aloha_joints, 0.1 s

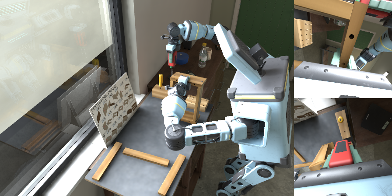R joints 133 23 -102 61 111 -100 40, 588 -192 1195, 0 0 -100, -5 -100 0, 42. L joints 99 36 -82 111 126 -23 48, 433 -66 1153, 0 -98 -21, 1 -21 98, 18. Torso joints 471. Base. Camera 40 1221 2078, 37 -69 -62, -90 -44 -4
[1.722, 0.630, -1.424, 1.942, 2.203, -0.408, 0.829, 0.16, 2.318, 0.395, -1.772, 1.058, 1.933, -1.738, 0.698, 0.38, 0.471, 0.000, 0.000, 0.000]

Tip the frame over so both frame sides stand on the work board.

[1.945, 0.561, -1.586, 1.916, 2.094, -0.444, 1.061, 0.00, 2.245, 0.449, -1.793, 1.128, 1.897, -1.653, 0.671, 0.29, 0.472, 0.000, 0.000, 0.000]
